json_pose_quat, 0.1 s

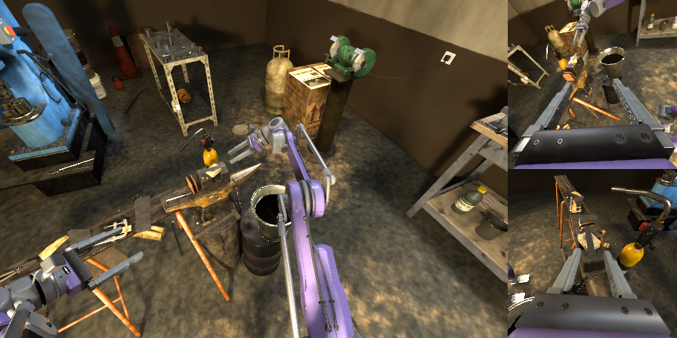R 719 -210 336, 17 83 -52, 98 -20 0, 45. L 375 173 483, 48 -75 -46, -87 -44 -20, 80. Camera 30 -30 1024, 63 -26 -74, -38 -92 0
{"right": {"position": [0.719, -0.210, 0.336], "rotation": [0.308, -0.677, -0.550, -0.378], "gripper": 0.045}, "left": {"position": [0.375, 0.173, 0.483], "rotation": [0.196, 0.697, -0.492, 0.484], "gripper": 0.080}}

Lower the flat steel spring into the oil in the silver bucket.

{"right": {"position": [0.720, -0.206, 0.330], "rotation": [0.308, -0.678, -0.550, -0.379]}}
